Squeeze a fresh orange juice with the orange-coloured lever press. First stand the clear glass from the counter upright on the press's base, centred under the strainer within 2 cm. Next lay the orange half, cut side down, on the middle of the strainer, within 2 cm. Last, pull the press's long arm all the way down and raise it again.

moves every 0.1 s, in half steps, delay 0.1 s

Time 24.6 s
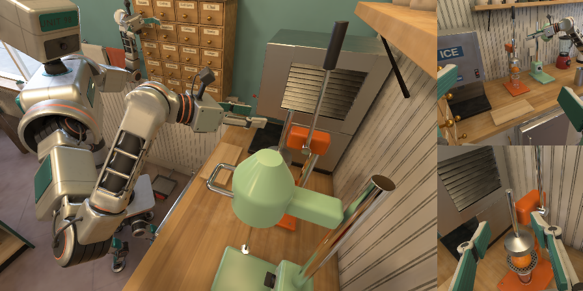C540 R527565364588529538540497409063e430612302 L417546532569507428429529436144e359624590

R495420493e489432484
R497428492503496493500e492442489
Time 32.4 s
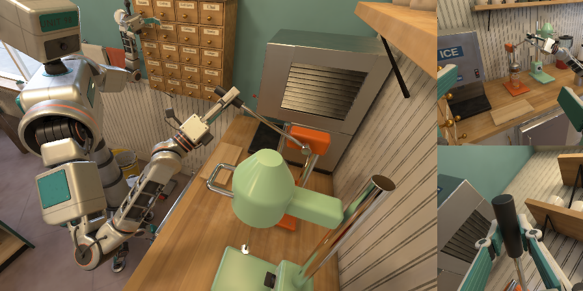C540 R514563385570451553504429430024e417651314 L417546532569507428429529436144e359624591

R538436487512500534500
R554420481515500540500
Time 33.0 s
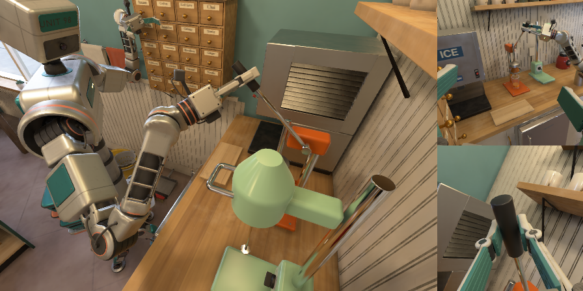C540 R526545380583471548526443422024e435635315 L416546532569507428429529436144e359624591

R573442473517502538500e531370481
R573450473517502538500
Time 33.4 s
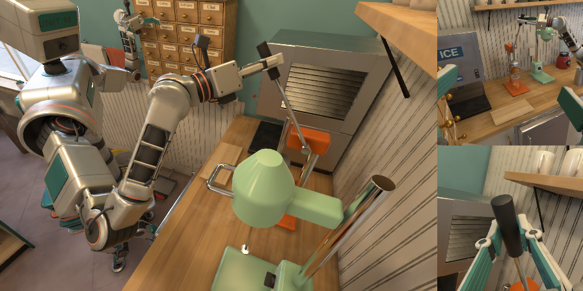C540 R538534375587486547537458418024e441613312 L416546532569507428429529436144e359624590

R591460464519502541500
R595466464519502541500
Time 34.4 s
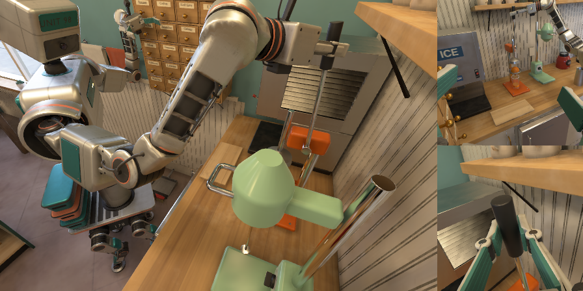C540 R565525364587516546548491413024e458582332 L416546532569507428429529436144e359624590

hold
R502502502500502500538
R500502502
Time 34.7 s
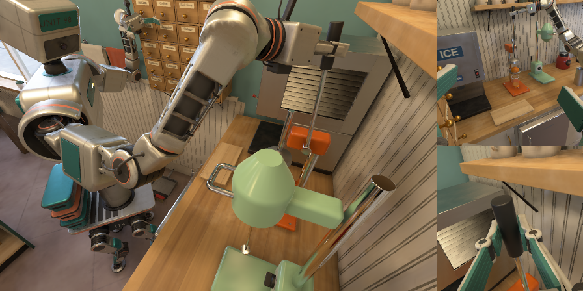C540 R565525364587516546548491413024e458582332 L416546532569507428429529436144e359624590

R500502500
hold
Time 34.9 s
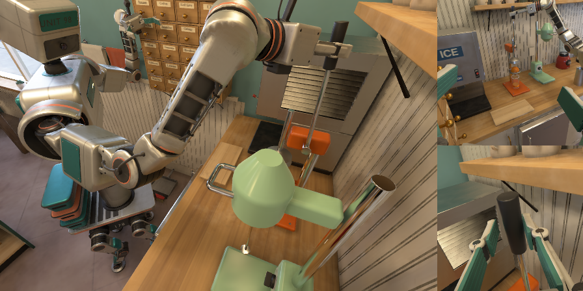C540 R565525364587516546548491413038e458583333 L416546532569507428429529436144e359624590

R495498495
R486496492502500502500
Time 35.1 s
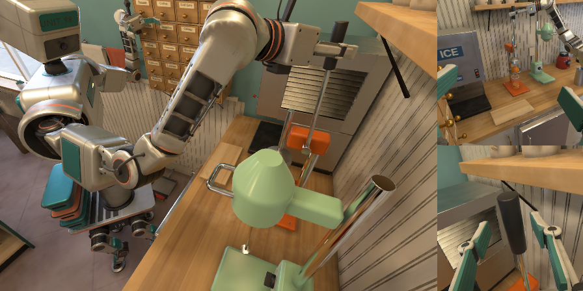C540 R565525364587516546547491412062e458583332 L417546532569507428429529436144e359624590

R475494486
R451490474
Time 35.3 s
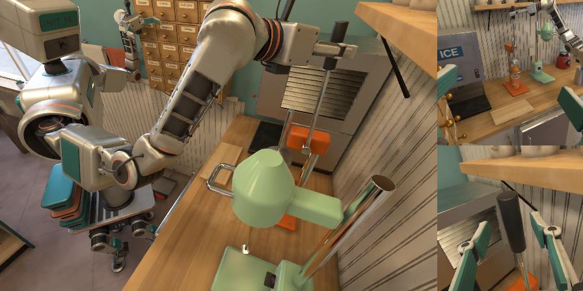C540 R564525364587516546547492412062e458583332 L417546532569507428429529436144e359624590

R423488462500500502500
R397490467
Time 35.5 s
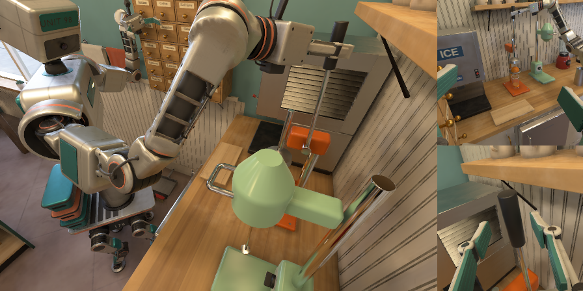C540 R560524361587516546547492412062e457583330 L417546532569507428429529436144e359624590

R377496480
R370504500500498502500e452530435
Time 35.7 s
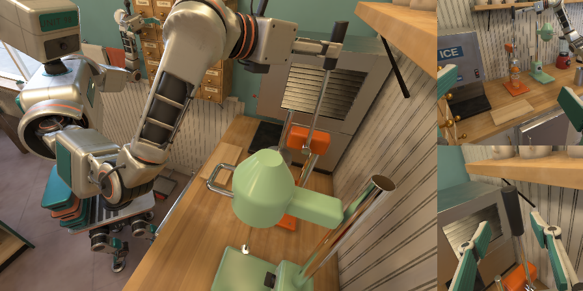C540 R553523359588516545547493412062e453585324 L417546532569507428429529436144e359624590

R372508510e449526438
R391508512
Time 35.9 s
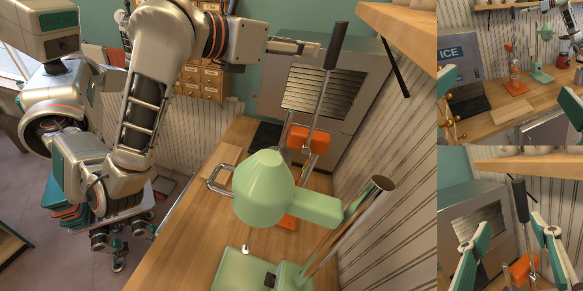C540 R540523358588516545547493412062e449588318 L416546532569507428429529436144e359624590

R417508510
R446506507
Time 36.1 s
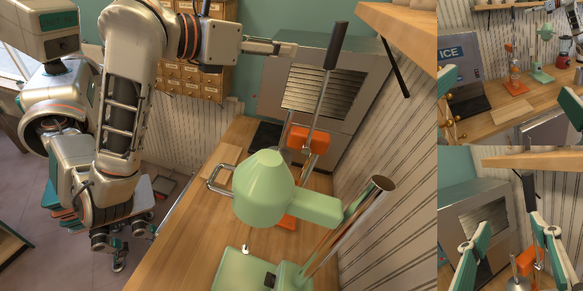C540 R532523359588516545547493412062e444590313 L417546532569507428429529436144e359624590

hold
hold
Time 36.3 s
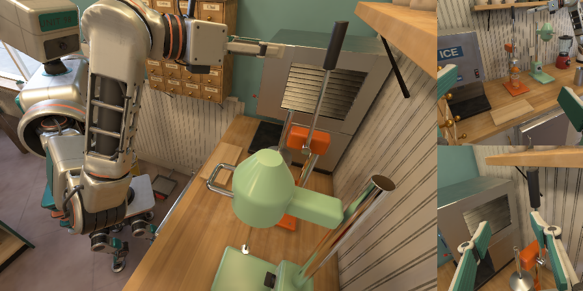C540 R526524360588516545547493412062e442590310 L416546532569507428429529436144e359624590

hold
hold
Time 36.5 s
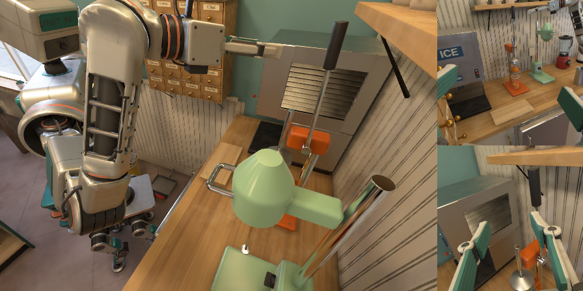C540 R526524360587517546547493412062e441590310 L417546532569507428429529436144e359624590

hold
hold
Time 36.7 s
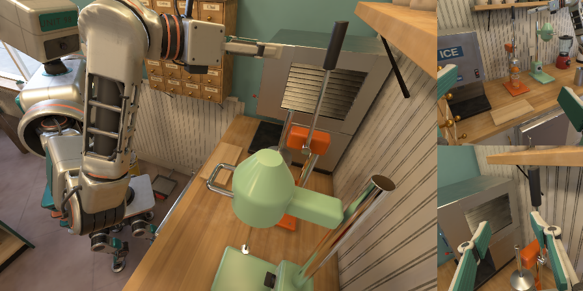C540 R526524360587517546548493412062e441590310 L417546532569507428429529436144e359624590

hold
hold
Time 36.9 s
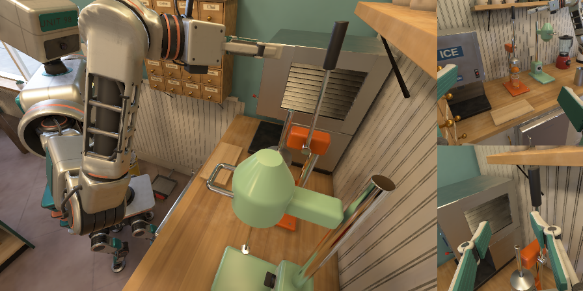C540 R526524360587517546548493412062e441590310 L417546532569507428429529436144e359624590

hold
hold
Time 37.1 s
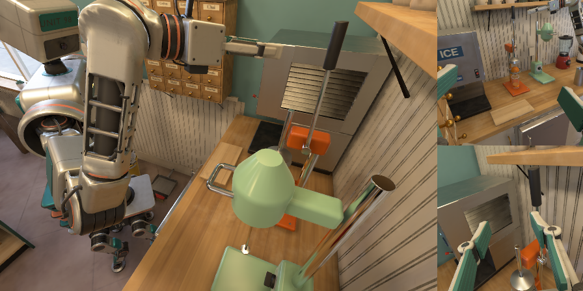C540 R526524360587517546548493412062e441590310 L417546532569507428429529436144e359624590

hold
hold
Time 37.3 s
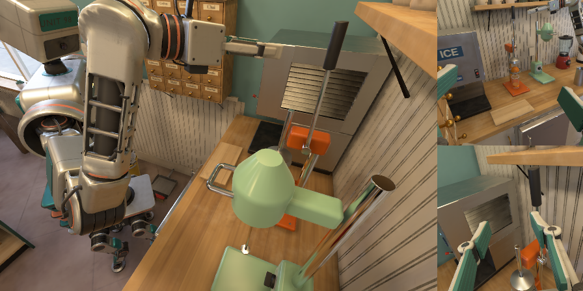C540 R526524360587517546548493412062e441590310 L417546532569507428429529436144e359624590

done
